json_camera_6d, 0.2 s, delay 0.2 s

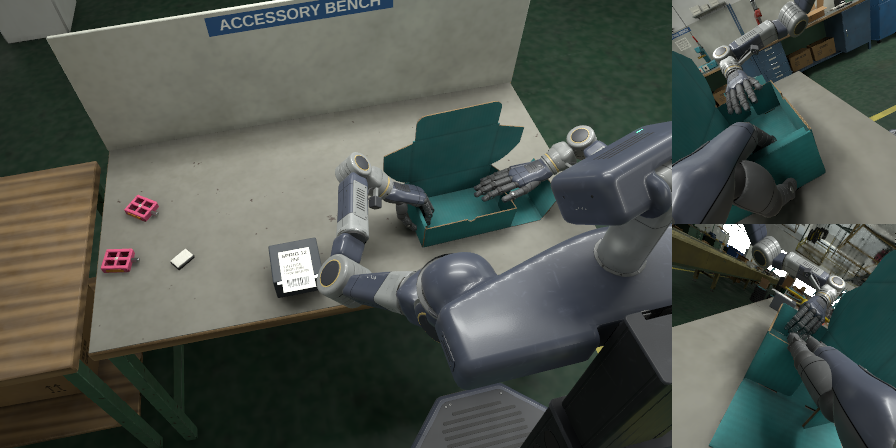R 458 -48 1456, -29 75 60, -93 -7 -36, 27, tips 49 106 74, 26 143 97, 4 153 102, -17 145 97, -40 122 86. L 210 4 1413, 29 75 59, -95 29 9, 9, tips 16 -37 122, 21 -61 124, 4 -60 124, -13 -59 122, -27 -60 109. Base. Camera 1172, -6 -60 -79
{"right": {"position": [0.458, -0.048, 1.456], "rotation": [0.225, 0.662, -0.715, -0.930, -0.073, -0.360], "gripper": 0.027, "thumb": [0.049, 0.106, 0.074], "index": [0.026, 0.143, 0.097], "middle": [0.004, 0.153, 0.102], "ring": [-0.017, 0.145, 0.097], "little": [-0.040, 0.122, 0.086]}, "left": {"position": [0.210, 0.004, 1.413], "rotation": [0.105, 0.587, -0.803, -0.951, 0.294, 0.091], "gripper": 0.009, "thumb": [0.016, -0.037, 0.122], "index": [0.021, -0.061, 0.124], "middle": [0.004, -0.060, 0.124], "ring": [-0.013, -0.059, 0.122], "little": [-0.027, -0.060, 0.109]}, "base": [0.000, 0.000, 0.000]}

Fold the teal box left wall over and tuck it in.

{"right": {"position": [0.459, -0.040, 1.461], "rotation": [0.224, 0.653, -0.724, -0.935, -0.066, -0.349], "gripper": 0.029, "thumb": [0.051, 0.104, 0.077], "index": [0.026, 0.143, 0.097], "middle": [0.004, 0.153, 0.102], "ring": [-0.017, 0.145, 0.097], "little": [-0.041, 0.125, 0.080]}, "left": {"position": [0.211, 0.003, 1.414], "rotation": [0.105, 0.587, -0.803, -0.951, 0.295, 0.092], "gripper": 0.000, "thumb": [0.017, -0.049, 0.118], "index": [0.021, -0.055, 0.123], "middle": [0.004, -0.056, 0.124], "ring": [-0.012, -0.057, 0.121], "little": [-0.027, -0.061, 0.109]}, "base": [0.000, 0.000, 0.000]}
